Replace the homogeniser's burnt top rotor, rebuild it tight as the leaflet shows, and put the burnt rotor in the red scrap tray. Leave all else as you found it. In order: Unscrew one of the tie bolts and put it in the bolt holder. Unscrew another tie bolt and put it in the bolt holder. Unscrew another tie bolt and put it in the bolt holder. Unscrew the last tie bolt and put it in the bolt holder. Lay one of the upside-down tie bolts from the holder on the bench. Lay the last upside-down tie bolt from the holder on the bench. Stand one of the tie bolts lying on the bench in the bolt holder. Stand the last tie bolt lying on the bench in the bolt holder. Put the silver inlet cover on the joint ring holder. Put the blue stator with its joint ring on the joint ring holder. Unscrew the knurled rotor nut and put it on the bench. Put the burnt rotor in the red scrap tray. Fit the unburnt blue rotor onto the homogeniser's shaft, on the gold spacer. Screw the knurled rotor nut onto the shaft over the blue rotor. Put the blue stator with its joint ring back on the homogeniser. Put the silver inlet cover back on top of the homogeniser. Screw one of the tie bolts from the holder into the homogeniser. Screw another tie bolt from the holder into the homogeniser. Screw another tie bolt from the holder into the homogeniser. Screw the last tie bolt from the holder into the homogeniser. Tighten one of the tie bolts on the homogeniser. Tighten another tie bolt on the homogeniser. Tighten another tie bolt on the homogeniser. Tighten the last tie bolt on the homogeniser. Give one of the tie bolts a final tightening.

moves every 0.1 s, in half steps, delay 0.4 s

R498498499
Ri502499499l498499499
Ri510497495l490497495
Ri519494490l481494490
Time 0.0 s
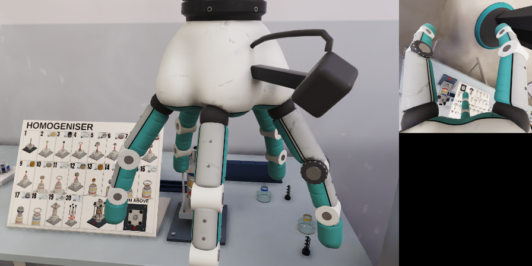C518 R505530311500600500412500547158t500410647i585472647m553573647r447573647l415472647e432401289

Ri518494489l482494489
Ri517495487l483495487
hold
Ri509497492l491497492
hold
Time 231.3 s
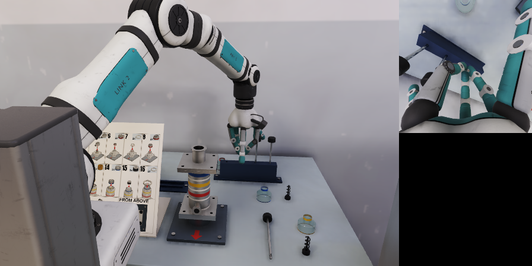C518 R536594489500600500411500545003t500491646i612464630m506506648r493508647l388464630e481491413

R499444497i494502505l506502504
R498434499i496501503l506502504
R499432497l507502504
R499430497m495493495l507502504
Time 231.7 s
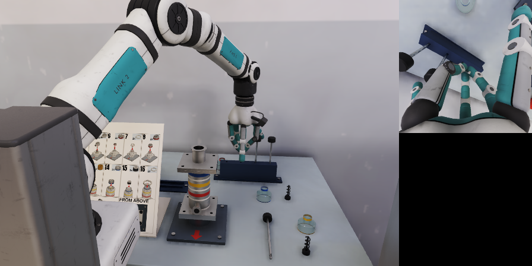C518 R536589489500600500411500545002t500492646i604466637m506507647r494508647l396466636e480490412

R499432497r506491494l507502504
R498442499
R498454499l505502503
R498476499
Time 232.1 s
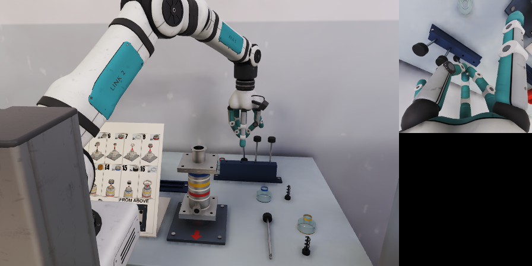C518 R536575489500600500411500545002t500492646i600467640m505507647r494508647l404469641e478486409

hold
R499498497
hold
hold
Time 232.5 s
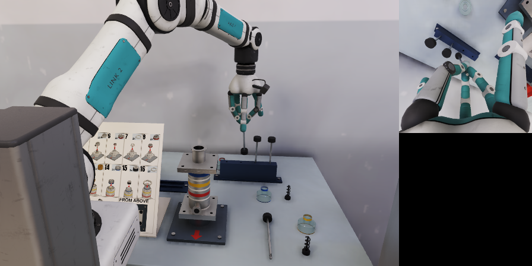C518 R536566489500600500411500545001t500492646i600467640m505507647r494508647l410471645e477485408

hold
hold
hold
hold
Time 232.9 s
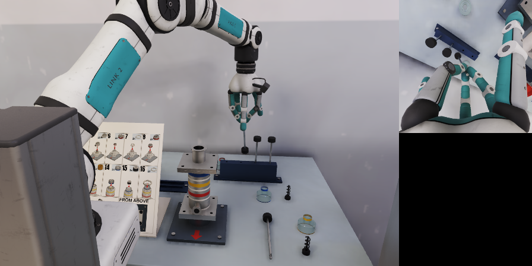C518 R536566489500600500411500545001t500492646i600467640m505507647r494508647l411471645e477485408

hold
Rm496494496
R499498488500494500500
R497498467500484500500t500507496r507490493
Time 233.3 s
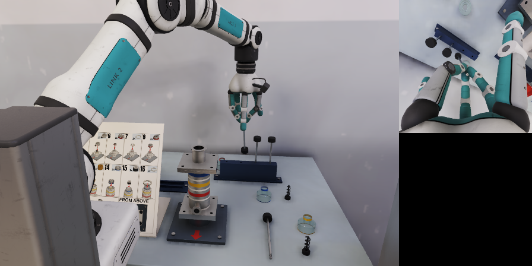C518 R536566489500600500411500545001t500492646i600467640m505507647r494508647l411471645e477485408

R496500444500474500500
R493500424500464500500
R492506414500462500500t500508495m496493495
R494512415500466500500t500509495m495492495r507489492
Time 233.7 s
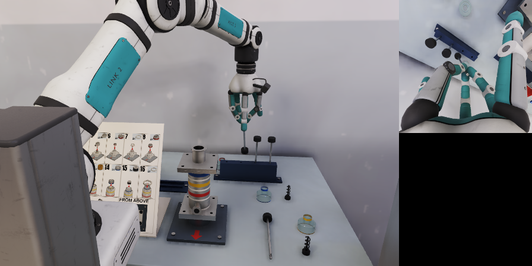C518 R536566488500600500409500542002t500492646i600467640m506507647r494508647l411471645e477484407

R495522425500476500500t501511494m494492494r508488491
R497528435500486500500m494491494
R495534443500492500500t501509495m495493495r507489492
R495538445t501507496m496494496r506490493l501500500
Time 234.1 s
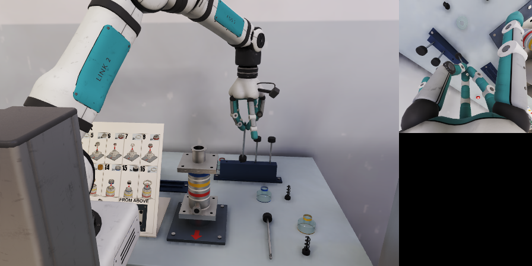C518 R535568469500600500401500516001t500492646i600467640m506506647r494508647l411471645e472474395

R497540446t501507496
R497540446
R495536450t501508495m496495496
R496532457t501508495l499500500
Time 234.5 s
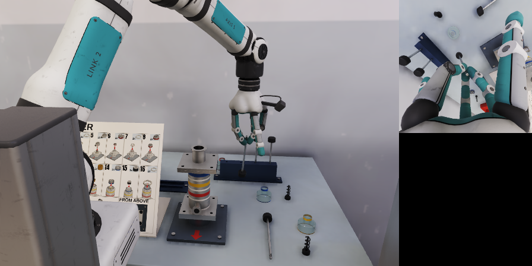C518 R534574458500600501400500508001t500493646i600467640m506506647r494508647l411471645e470471390

R499522468t501508495
R500510484t501507496
R498500495
hold
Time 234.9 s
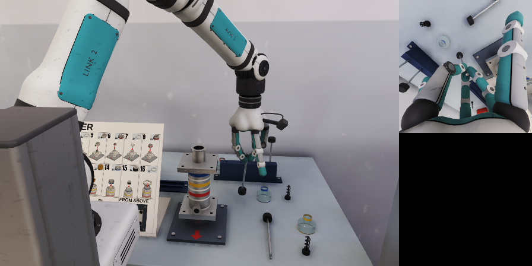C518 R533584447500600500400500508001t500492646i600467640m506507647r494508647l411471645e470469386

hold
hold
hold
hold
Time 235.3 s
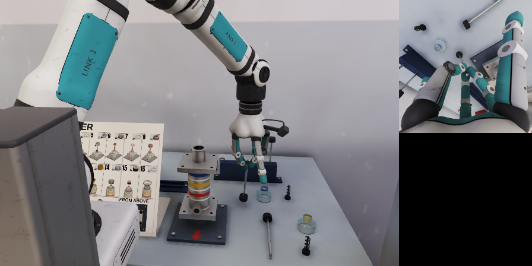C518 R533585445500600500400500508001t500492646i600467640m506507647r494508647l411471645e470469385

hold
hold
R499510497t501507496m497495497r507490493
R500522496t501508496
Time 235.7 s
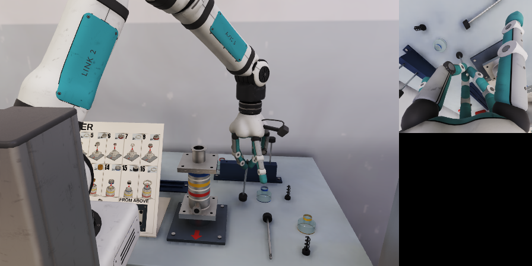C518 R533585445500600500400500508001t500492646i600467640m506507647r494508647l411471645e470469385

R499522488t501508496
R497514480t501508496
R495512468t501507496m496495497
R493514458t502508495r507489492
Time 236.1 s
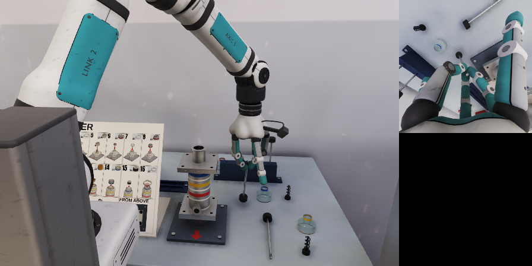C518 R533587445500600500400500508001t500492646i600467640m506507647r495508647l411471645e471470386

R492518455t502509494m495494496r507488491
R492522455t502511494m494492495r508487491
R494524456t502511493
R495526459t502511493m493492494
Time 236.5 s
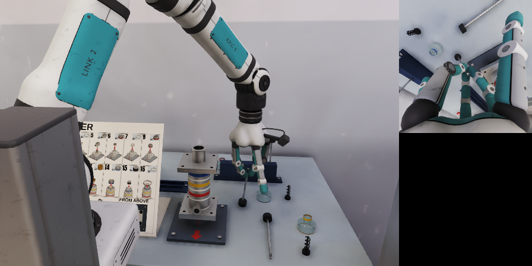C518 R533590439500600500400500508001t500492646i600467640m507507647r495508647l411471645e470469384

R494530460t502510494m494493495r507488492
R493532462t502508496m495495496r505490494l501500500
R496534466t502508496
R496536469t502508495m494495496
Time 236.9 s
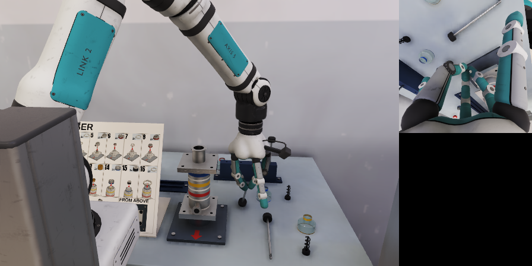C518 R532595430500600501400500508001t500492646i600467640m507507648r495507646l411471645e470468381

R496538470t502509494
R496540473498500499500t502509494m493494495r506491494
R496542478t502510494r506492494l499500500
R498544483t502510494
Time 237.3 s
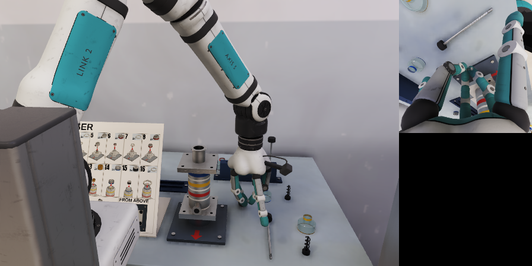C518 R531603422500600501400500508003t500491647i600467640m508507648r494507646l412471645e472468380

R497544485t502510495
R498542487t502510495r505492495
R499534490t502510494
R498524495t502510494m493493494r504492495
